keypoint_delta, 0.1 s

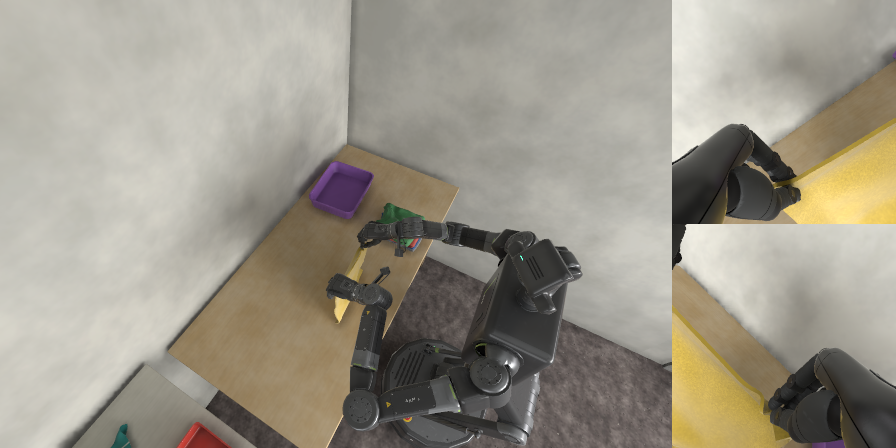R 110 1124 744, -29 95 9, -91 -30 27, 0, tips 15 41 125, 23 52 126, 4 53 126, -13 47 122, -28 49 109. L 6 1124 559, -22 95 21, 81 30 -51, 0, tips 17 -39 125, 22 -50 126, 9 -51 127, -13 -47 122, -28 -49 109. Base. Camera 1383, 0 80 60, 100 0 0

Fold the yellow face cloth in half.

R486512509503501498503501498t504533483i495479490m501488494r500501500l500500500 L485512508504501497504501498t502463482i496519491m497512493r500500500l500499500 B500500500
